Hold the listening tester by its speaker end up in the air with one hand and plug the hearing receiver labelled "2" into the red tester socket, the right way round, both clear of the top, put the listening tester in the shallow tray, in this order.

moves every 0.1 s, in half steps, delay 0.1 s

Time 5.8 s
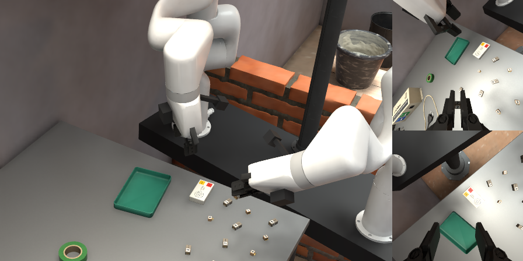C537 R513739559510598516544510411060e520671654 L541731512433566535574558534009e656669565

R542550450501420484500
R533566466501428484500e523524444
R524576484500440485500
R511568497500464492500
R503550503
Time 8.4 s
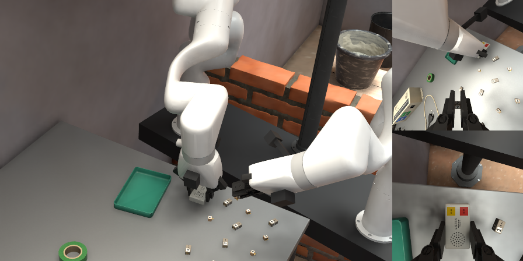C537 R523771552510597524592500461039e526677638 L541731512433566535574558534009e656669565

R500500500500500500490
R500500500500500500490
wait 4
R500486500
R500470500498500501500
R499446496487506502500
R498436493474514503500
R494436486460522501500
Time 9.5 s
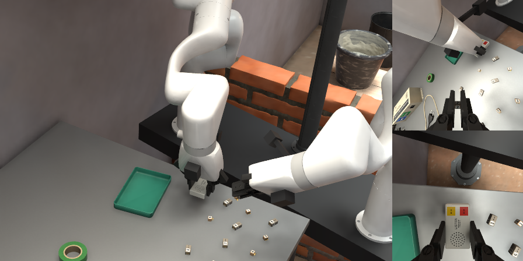C537 R523762552510598516590498457039e524674645 L541731512433566535574558534009e656669564

R490444478450526500500
R487458473446528500500
R486464469444528498500
R484470464443528495500
R482472461442528493500 L499500502
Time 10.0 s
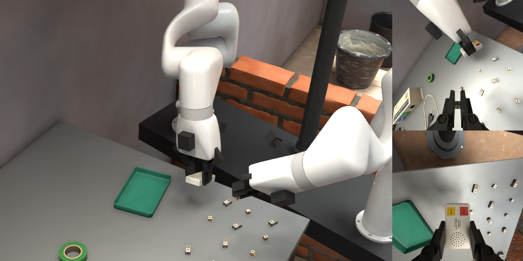C537 R520752545510596475580477444039e519669662 L541731512433566535574558534009e656669564

R479474458440528490500 L495502511
R479474458441526488500 L487508521500504500500
R479474458445522488500 L473514540500508500500
R479474458451520489500 L462520556500512500500
R479478465462516493500e480502475 L453524574500518500500
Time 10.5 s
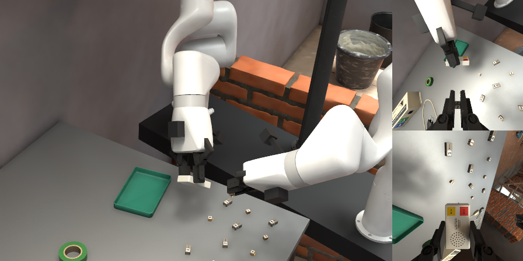C537 R515744534507571430563442448039e515669670 L537733519435566538576558530009e654669564

R481486473475512494500 L449528579500520500500
R486492485484506497500 L450526577500520500500
R497498495 L458522569499516502500
L470516550499510502500
L479512535500506500500
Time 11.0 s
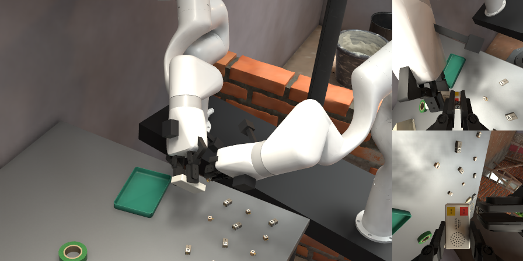C537 R513742531505561421559434453039e510669667 L527739535440565546579558519009e648669564

L488508517
hold
hold
hold
L499500496
L496502493499502502500
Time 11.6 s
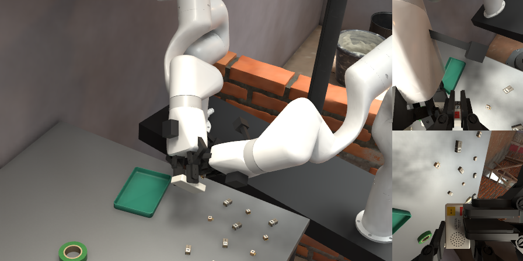C537 R513742531505561421559434453039e511669667 L525740538441566547579558518009e646669564

L495504488
L495506490
L497504491
L498502493
hold
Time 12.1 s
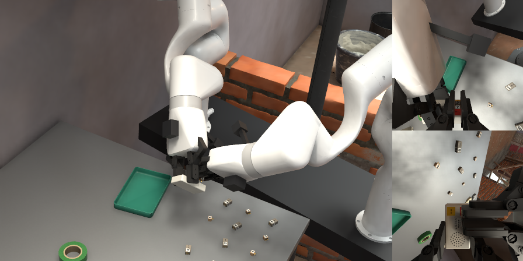C537 R513742531505561421559434453039e511669667 L524741536441565548579559517009e644669563

hold
hold
L501502498
L499504496
hold
L499502496
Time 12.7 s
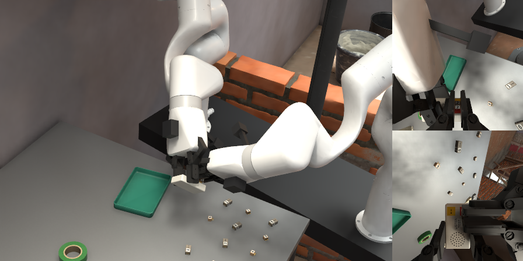C537 R513742531505561421559434453039e511669667 L523742535441565548579559517009e643669563

hold
L499502496
L499502496
L499502496
hold
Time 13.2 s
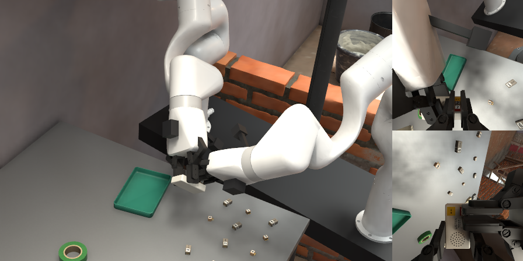C537 R513742531505561421559434453039e511669667 L523742534441565548579559517009e642669563

hold
L498510485497504503500
L497516474494508507500
L498516470494506505500
R506496502501498498500
hold
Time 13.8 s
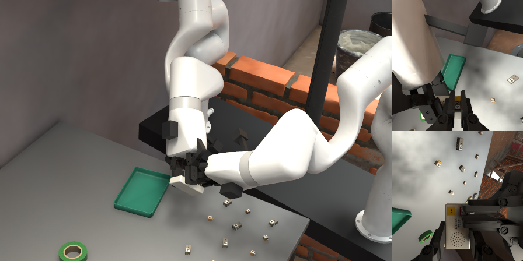C537 R512743530503561421559435452040e512669666 L523743533442564550578562511009e639669562

hold
hold
L503502490498496499500
L503500497500498500500
L504498501
L503496503
